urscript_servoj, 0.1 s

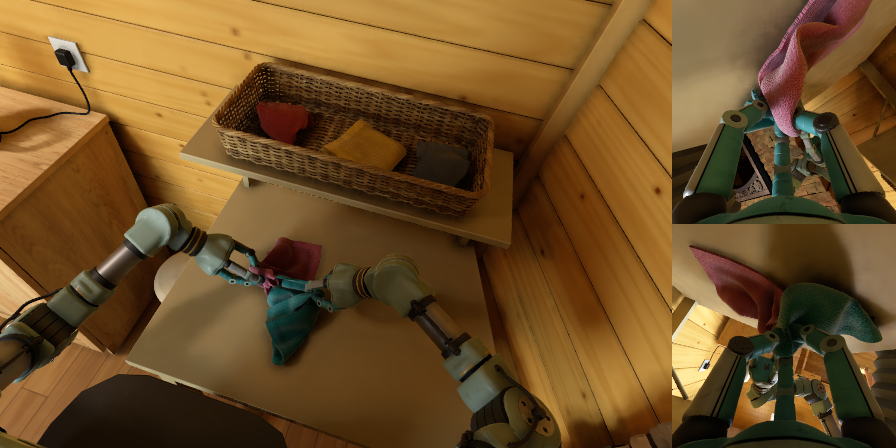R joints 59 38 -72 95 106 -63 -108, 526 -61 93, 11 66 -74, -99 17 0, 3, tips 0 -6 147, 10 8 147, -7 7 148. L joints 32 26 -27 90 105 -90 -129, 527 78 73, 13 -78 -62, 99 4 16, 6, tips 0 5 147, 11 -8 148, -10 -9 148. Torso joints 348. Base. Camera 118 -174 874, 60 13 -79, 29 -95 7
servoj([1.0304, 0.6705, -1.2510, 1.6588, 1.8435, -1.0978, -1.8875]) # right
rq_move(249) # right
set_thumb([0.000, -0.006, 0.147]) # right
set_index([0.010, 0.008, 0.147]) # right
set_middle([-0.007, 0.007, 0.148]) # right
servoj([0.5548, 0.4502, -0.4766, 1.5740, 1.8265, -1.5697, -2.2533]) # left
rq_move(245) # left
set_thumb([0.000, 0.005, 0.147]) # left
set_index([0.011, -0.008, 0.148]) # left
set_middle([-0.010, -0.009, 0.148]) # left
set_torso([0.348])
set_base([0.000, 0.000, 0.0000])

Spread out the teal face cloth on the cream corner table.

servoj([1.0303, 0.6897, -1.2452, 1.6627, 1.8558, -1.1040, -1.8973]) # right
rq_move(162) # right
set_thumb([0.000, 0.029, 0.119]) # right
set_index([-0.029, -0.016, 0.106]) # right
set_middle([0.034, -0.019, 0.103]) # right
servoj([0.5534, 0.4552, -0.4728, 1.5737, 1.8294, -1.5712, -2.2554]) # left
rq_move(165) # left
set_thumb([0.000, -0.030, 0.118]) # left
set_index([-0.029, 0.017, 0.105]) # left
set_middle([0.031, 0.018, 0.104]) # left
set_base([0.000, 0.000, -0.0003])
